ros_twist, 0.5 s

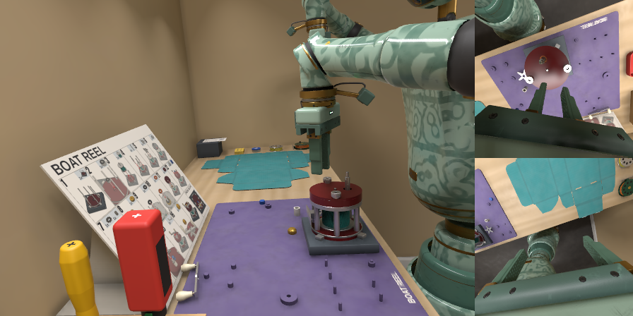R 391 -237 371, 0 0 -100, 0 -100 0, 110. L 416 279 176, 0 0 -100, 42 91 0, 29. Base. Camera 446 907 358, 21 -95 -24, -98 -19 -10

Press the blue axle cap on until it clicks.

right_twist: {linear: {x: 0.000, y: 0.000, z: 0.000}, angular: {x: 0.00, y: 0.00, z: 0.00}}
right_gripper: {position: 0.110}
left_twist: {linear: {x: 0.137, y: -0.184, z: -0.078}, angular: {x: 0.01, y: 0.01, z: 1.87}}
left_gripper: {position: 0.029}
cmd_vel: {linear: {x: 0.000, y: 0.000}, angular: {z: 0.000}}
